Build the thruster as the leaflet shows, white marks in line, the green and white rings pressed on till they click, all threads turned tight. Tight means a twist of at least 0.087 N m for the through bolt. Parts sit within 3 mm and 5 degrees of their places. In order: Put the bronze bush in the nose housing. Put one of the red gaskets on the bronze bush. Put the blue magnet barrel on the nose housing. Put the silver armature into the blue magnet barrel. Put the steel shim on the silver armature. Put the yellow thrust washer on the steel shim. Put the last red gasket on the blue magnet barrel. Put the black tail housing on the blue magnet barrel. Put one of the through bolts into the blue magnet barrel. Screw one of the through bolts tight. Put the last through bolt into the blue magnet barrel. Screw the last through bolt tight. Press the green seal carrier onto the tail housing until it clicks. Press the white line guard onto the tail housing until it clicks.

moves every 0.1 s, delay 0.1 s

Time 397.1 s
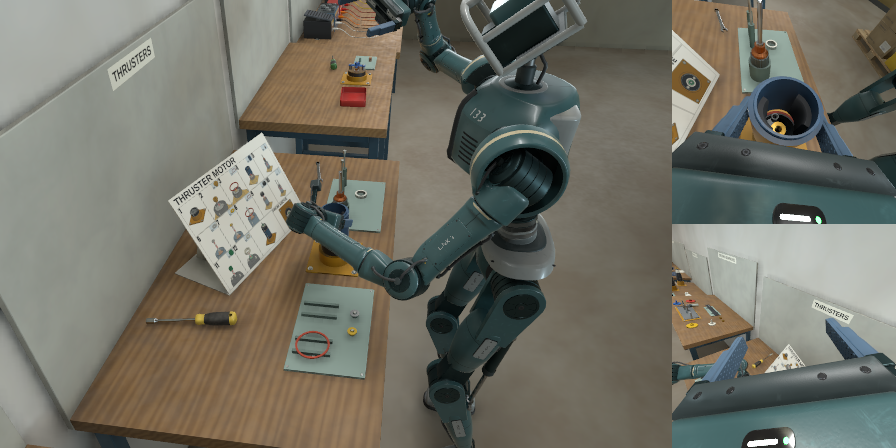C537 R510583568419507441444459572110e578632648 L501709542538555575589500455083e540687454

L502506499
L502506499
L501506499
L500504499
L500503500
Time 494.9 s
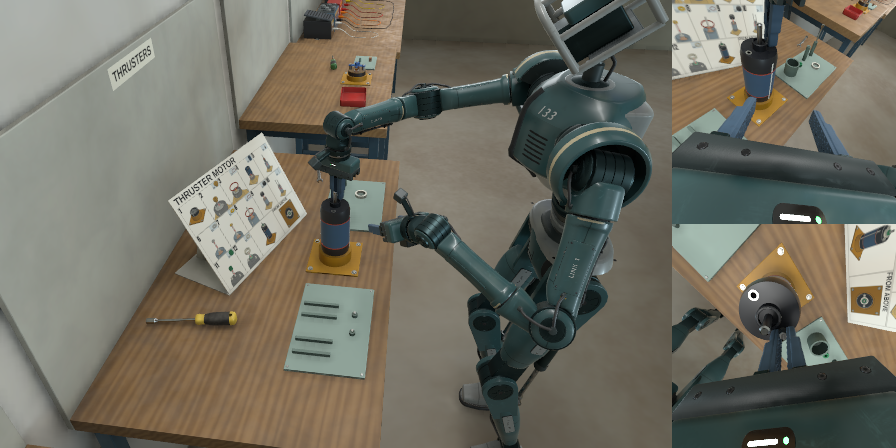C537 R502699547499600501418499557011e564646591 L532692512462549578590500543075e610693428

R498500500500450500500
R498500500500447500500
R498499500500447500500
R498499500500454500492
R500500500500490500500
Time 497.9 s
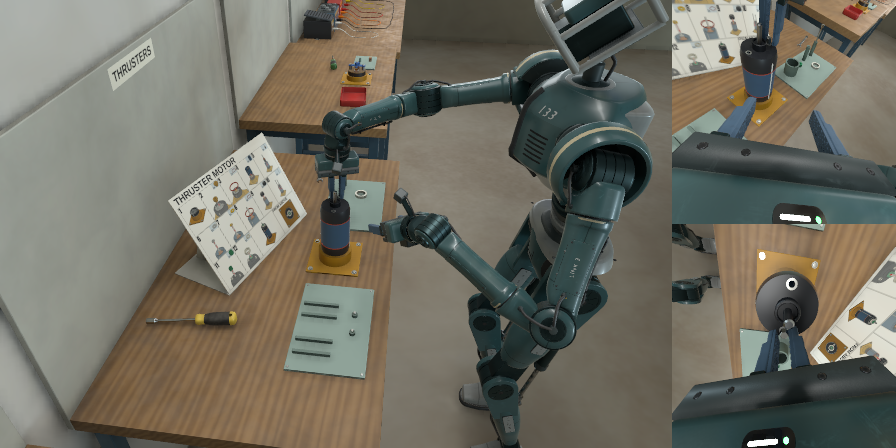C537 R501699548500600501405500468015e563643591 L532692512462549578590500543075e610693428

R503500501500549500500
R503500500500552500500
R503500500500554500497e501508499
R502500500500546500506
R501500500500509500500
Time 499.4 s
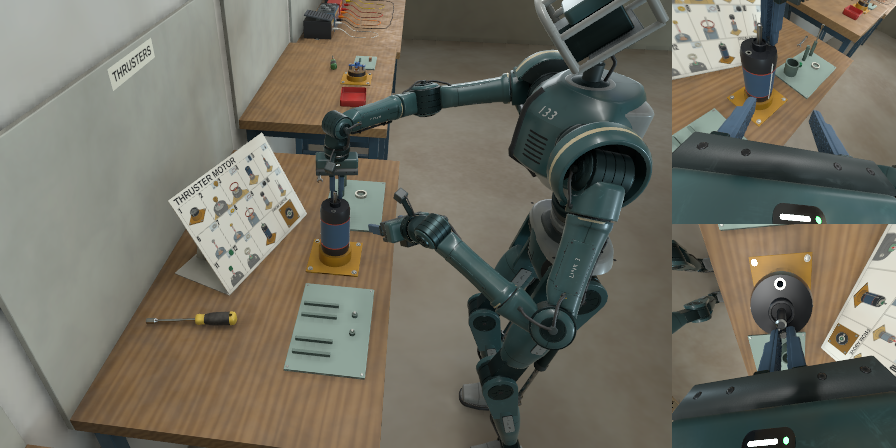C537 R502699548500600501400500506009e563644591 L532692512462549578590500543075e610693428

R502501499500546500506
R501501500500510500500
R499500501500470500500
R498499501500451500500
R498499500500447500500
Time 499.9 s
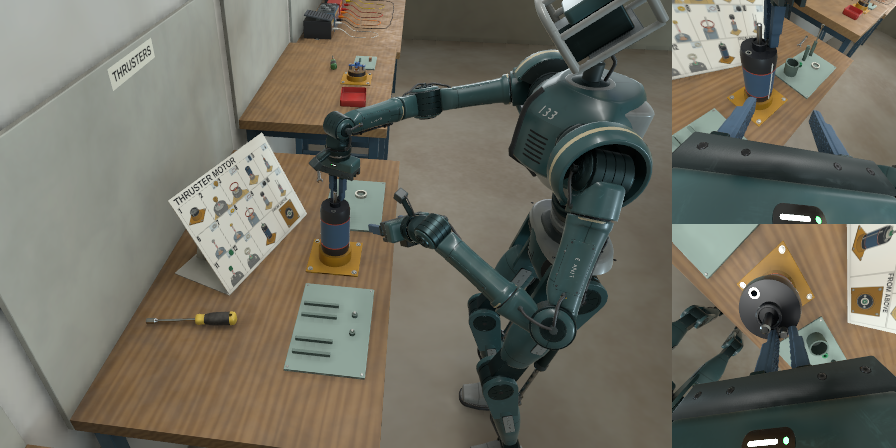C537 R502699548500600501409499541015e563645591 L532692512462549578590500543075e610693428

R498500499500446500500
R498500500500450500500
R499500500500469500500
R499500500500489500500
hold
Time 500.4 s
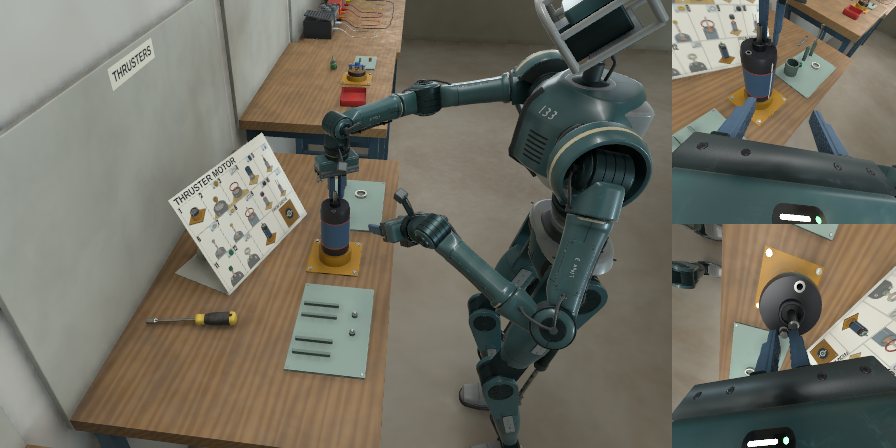C537 R501699548500600501409500458015e563643591 L532692512462549578590500543075e610693428

hold
R501500500500522500492
R502500500500544500500
R502500501500552500500
R503500500500553500500e502509500
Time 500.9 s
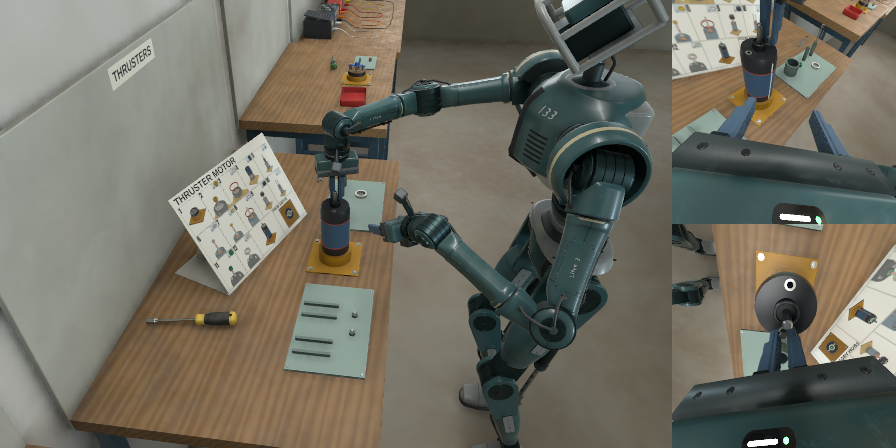C537 R501699548500600501401500487009e563643591 L532692512462549578590500543075e610693428

R503500500500553500500
R502500500500546500506
R501500500500510500500
R500500501500470500500
R498500501500450500500
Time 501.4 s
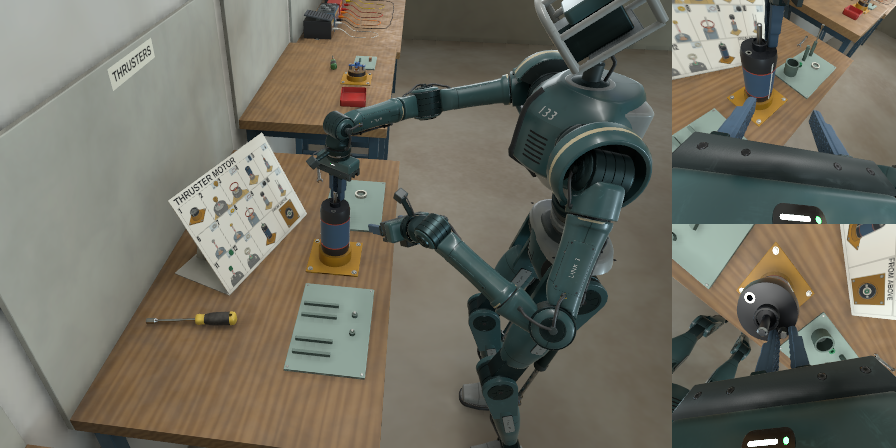C537 R502699547500600501417499556015e564646591 L532692512462549578590500543075e610693428

R498500500500447499500
R498500499500447499500
R498500499500453500492
R499499500500491500500
R501500501500530500500
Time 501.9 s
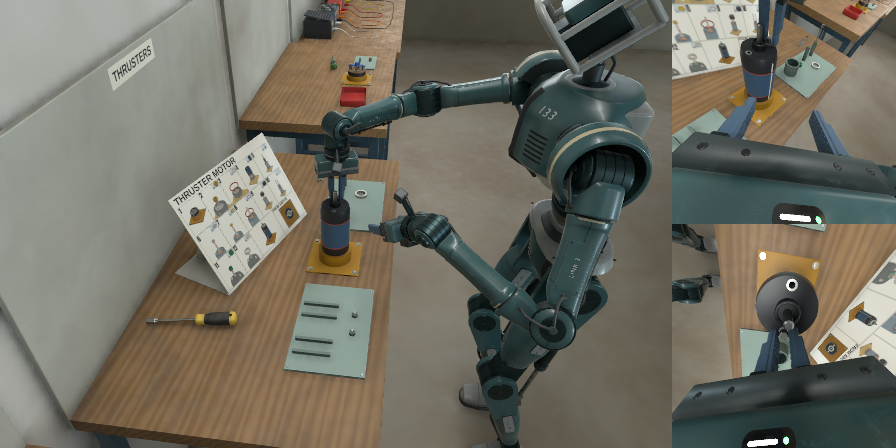C537 R501699547500600501405500468011e563643590 L532692512462549578590500543075e610693428

R502500501500549500500
R503500501500553500500
R503500500500553500497
R502500500500546500506e502507500
R501500500500509500500
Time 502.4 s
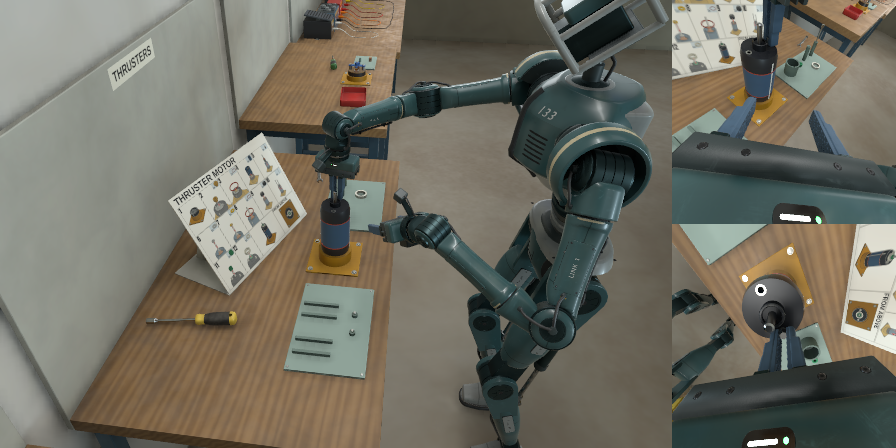C537 R502699547500600501410500544009e563644591 L532692512462549578590500543075e610693428

R500500501500470500500
R498499501500451500500
R498500501500447500500
R498500499500447500500
R498500499500454500492
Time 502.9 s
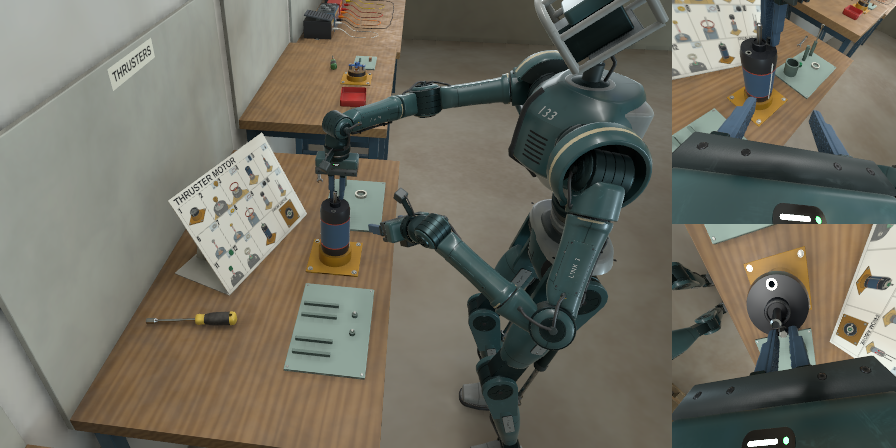C537 R502699548500600501400500503015e563644591 L532692512462549578590500543075e610693428

R500499499500491500500
R501500501500530500500
R503500501500549500500
R503500500500553500500
R503500500500553500497e502508500
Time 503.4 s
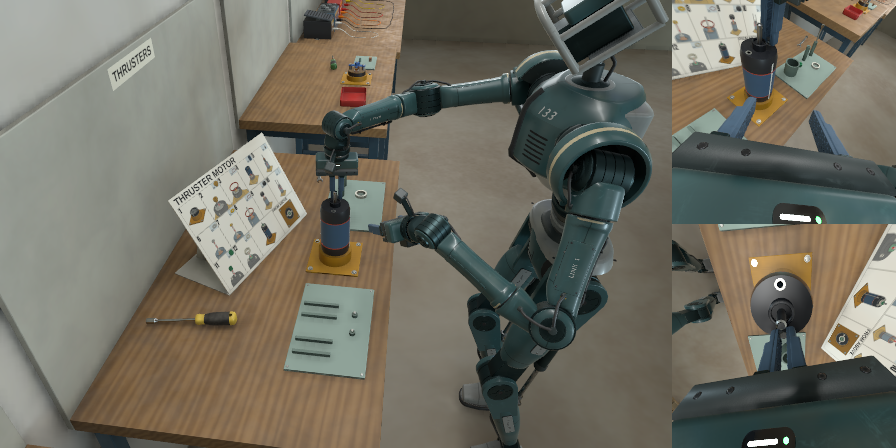C537 R502699548500600501400500506009e563644591 L532692512462549578590500543075e610693428

R502500500500546500506
R501500500500510500500
R500500501500470500500
R498500501500451500500
R498500500500447500500
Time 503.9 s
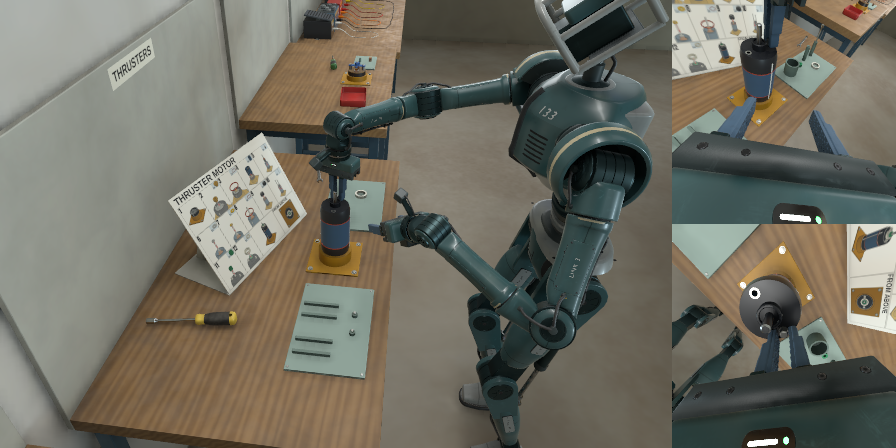C537 R502699548500600501409499541015e563645591 L532692512462549578590500543075e610693428

R498500499500446500500
R498500499500454500492
R500499500500491500500
R501500501500530500500
R502500501500550500500
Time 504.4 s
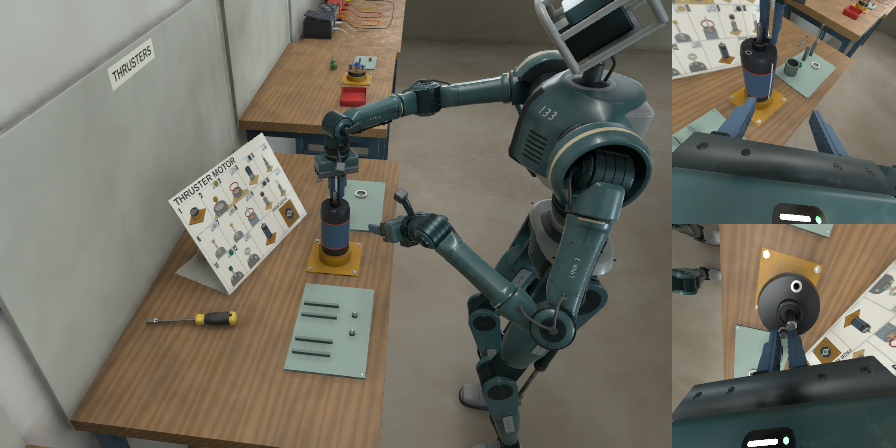C537 R501699547499600501405500470010e563643591 L532692512462549578590500543075e610693428

R503500500500553500500
R503500500500553500497e501508499
R502500500500547500506
R501500500500510500500
R500500501500470500500
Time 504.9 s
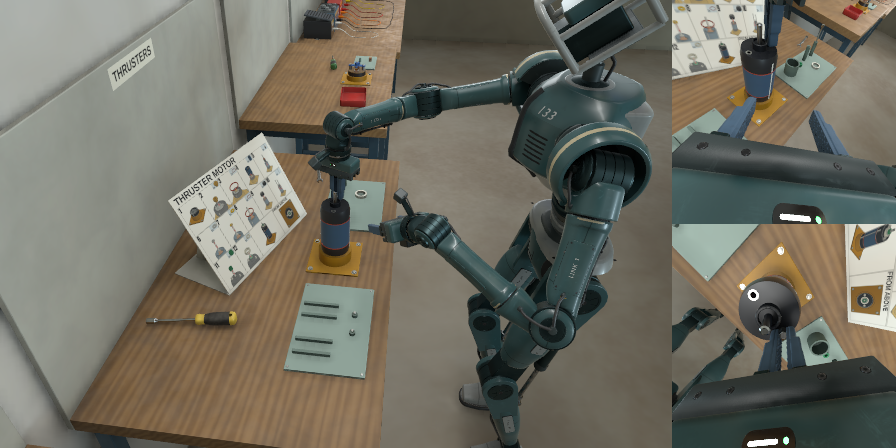C537 R502699547499600501418499557009e564646591 L532692512462549578590500543075e610693428

R498500501500451500500
R498500500500447499500
R498499499500447499500
R498499499500453500492
R499500500500490500500
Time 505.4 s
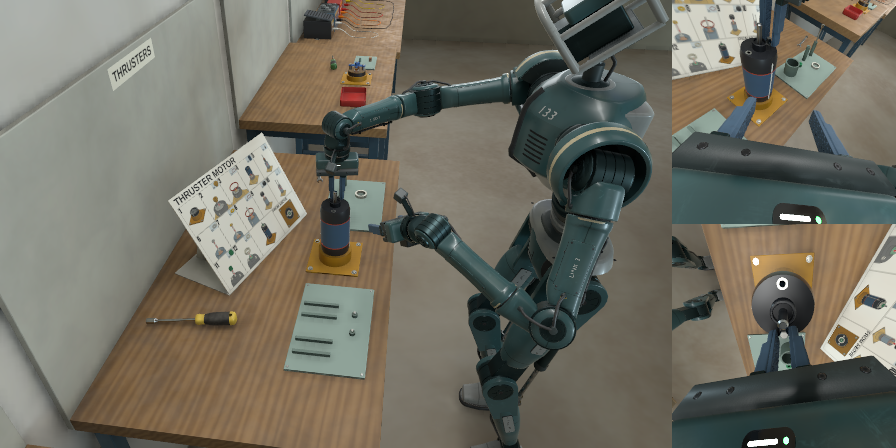C537 R502699548500600501401500484015e563643590 L532692512462549578590500543075e610693428

R502501501500530500500
R502501501500549500500
R503501500500553500500
R503501500500554500497e502509500
R502501500500546500506
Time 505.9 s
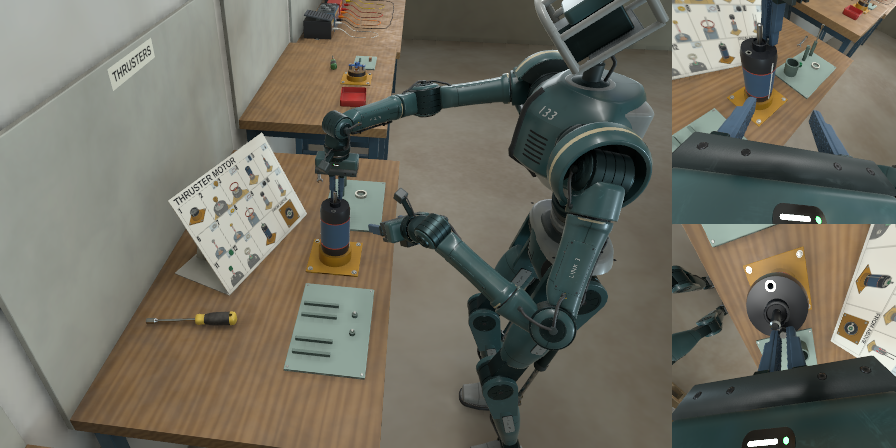C537 R502699547500600501403499525009e563644591 L532692512462549578590500543075e610693428

R501501500500510500500
R499500500500470500500
R498499501500451500500
R498499501500447500500
R498500500500447500500
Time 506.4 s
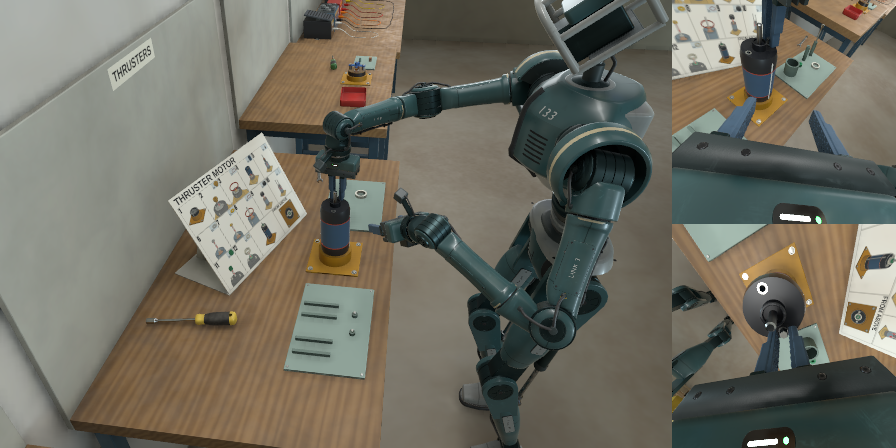C537 R502699548500600501402499522015e563645591 L532692512462549578590500543075e610693428

R498500499500450500500
R499499499500469500500
R500500500500488500500
hold
hold
